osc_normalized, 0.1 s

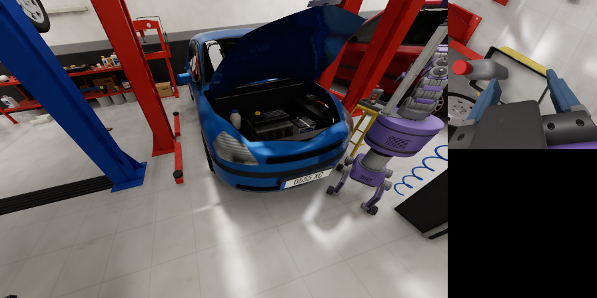R 781 67 942, 56 6 -82, 9 -100 -1, 76. Base. Camera -1652 365 1586, 54 53 -65, 65 -75 -8

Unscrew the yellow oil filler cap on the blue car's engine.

[0.000, 0.000, 0.000, 0.000, 0.000, 0.000, -0.61, -0.024, 0.000, 0.000]
